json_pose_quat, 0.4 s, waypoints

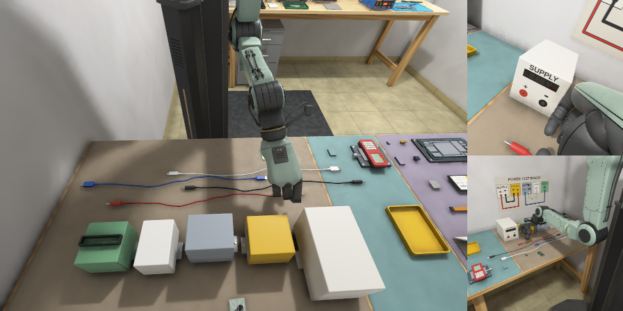R 422 -309 46, 19 14 -97, 60 -80 0, 11, tips 22 35 128, 24 77 131, 8 52 89, -13 48 80. Base. Camera 453 -673 564, -33 56 -76, 84 54 3
{"arm": {"position": [0.422, -0.309, 0.046], "rotation": [0.039, -0.941, -0.316, -0.114], "gripper": 0.011, "thumb": [0.022, 0.035, 0.128], "index": [0.024, 0.077, 0.131], "middle": [0.008, 0.052, 0.089], "ring": [-0.013, 0.048, 0.080]}, "base": [0.000, 0.000, 0.000]}

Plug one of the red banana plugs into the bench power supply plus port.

{"arm": {"position": [0.443, -0.291, -0.003], "rotation": [0.038, -0.941, -0.316, -0.118], "thumb": [0.023, 0.035, 0.128], "middle": [0.009, 0.053, 0.089]}}
